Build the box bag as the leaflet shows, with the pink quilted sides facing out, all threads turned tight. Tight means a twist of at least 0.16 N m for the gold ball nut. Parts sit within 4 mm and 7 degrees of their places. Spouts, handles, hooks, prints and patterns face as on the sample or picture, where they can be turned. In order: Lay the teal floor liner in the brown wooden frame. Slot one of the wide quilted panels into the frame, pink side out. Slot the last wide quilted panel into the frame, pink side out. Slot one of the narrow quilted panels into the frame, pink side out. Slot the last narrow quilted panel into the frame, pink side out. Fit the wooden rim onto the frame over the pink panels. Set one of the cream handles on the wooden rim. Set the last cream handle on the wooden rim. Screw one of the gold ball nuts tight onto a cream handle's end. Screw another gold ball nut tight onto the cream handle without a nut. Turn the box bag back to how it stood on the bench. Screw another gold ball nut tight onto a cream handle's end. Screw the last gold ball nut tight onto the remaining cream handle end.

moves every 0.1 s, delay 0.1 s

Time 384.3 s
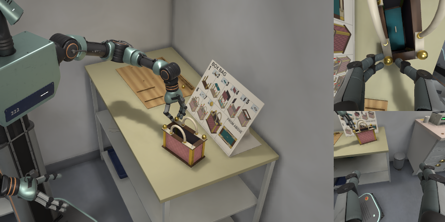C539 R412760460581550530534500406126t500425646i512574647m488574647e286743451 L515778587513598486421502439024t500521646i512480647m488480646e444723643

L500500500493444507500
L500501500493445507500
L500501500492445507500t500498500i500502500m500501500
L500500500493445508500t500495500i500505500m500504500
L500500500495446509500t500495500
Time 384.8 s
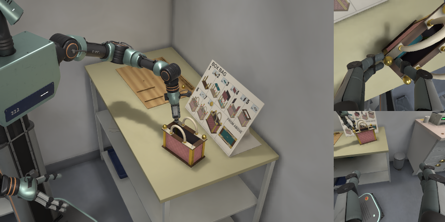C539 R412760459581550530534500406126t500425646i512574647m488574647e286743451 L516779587514598486512485402023t500521646i512481647m488480646e444724642

L499500500497460507500t500496500i500504500m500504500
Lt500498499i500501499m500501500
L498500500500496501500t500492496i500506497m500505498
Lt500487494i500509496m500508497
Lt500490496i500508498m500506498
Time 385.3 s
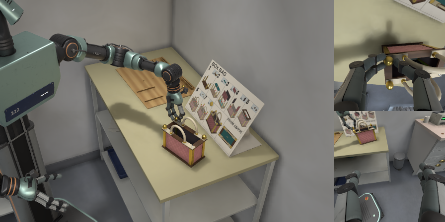C539 R412760459581550530534500406126t500425646i512574647m488574647e286743451 L516779587511599489563484424015t500516645i512484646m488485646e444727639

Lt500488495i500509497m500506497
L498499500500501500500t500486494i500511496m500508497
L498499500502517498500t500482492i500514495m500511496
L498499500504538495500t500481491i500515494m500512495
L498499500506552494500t500482492m500511496
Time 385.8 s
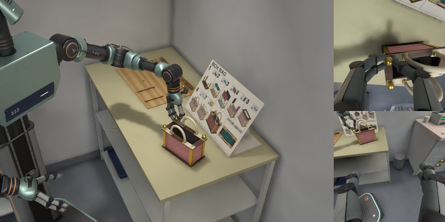C539 R412760460581550530534500406126t500425646i512574647m488574647e286743451 L516779587511599489556484419012t500515644i512485646m488486645e445728639

L498499501506555494500t500484493i500514495m500510496
L498499501506556493500t500487494i500512496m500508497
L498499501506555493500t500485494i500513495m500510497
L498499501507556493500t500489496i500511496m500507498
L498499501507556493500t500490496i500510496m500506498
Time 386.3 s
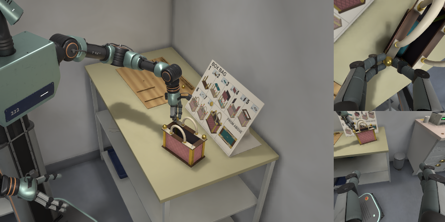C539 R411760460581550530534500406126t500425646i512574647m488574647e286743451 L516779587511599488451495413011t500514644i512485646m488486645e444727640

L499499501507555494500t500491497
L499500501506555494500t500492497
L499500502506556493500i500509496
L499499502506556493500t500491497i500510496
L500499501506555493500t500493498i500509497m500506498
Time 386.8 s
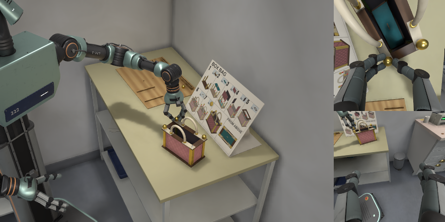C539 R411760460581550530534500406126t500425646i512574647m488574647e286743451 L515779587511599488401510487012t500514644i512485646m488485646e444727640

L500499501506556493500
L500499501507556493500t500492497i500510496m500508497
L500500500507555493500i500512495m500509496
L500500500506555494500t500490496m500510496
L500500500506555494500
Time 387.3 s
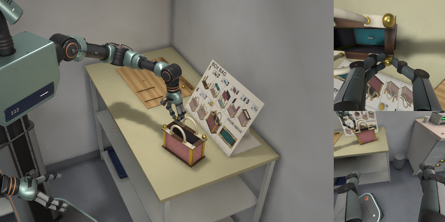C539 R411760460581550530534500406126t500425646i512574647m488574647e286743451 L516779588511599489440515579012t500513644i512485646m488485646e444726640

L500499499506556493500
L499499499506555493500i500512495m500511495
L499499499506556494500
L499500499506556494500
L499500499506555494500t500488496
